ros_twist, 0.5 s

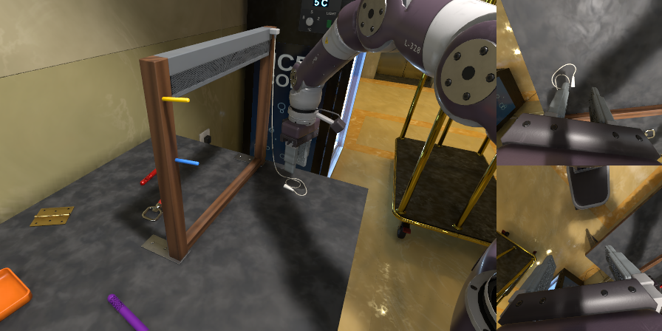R 313 -159 1125, 0 0 -100, 0 100 0, 94. L 570 66 899, -2 1 -100, -31 95 1, 39. Camera 76 493 1296, 73 -42 -54, -48 -88 4

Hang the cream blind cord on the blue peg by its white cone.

right_twist: {linear: {x: 0.000, y: 0.000, z: 0.000}, angular: {x: 0.00, y: 0.00, z: 0.00}}
right_gripper: {position: 0.094}
left_twist: {linear: {x: 0.032, y: -0.013, z: -0.118}, angular: {x: 0.00, y: 0.00, z: 0.15}}
left_gripper: {position: 0.039}
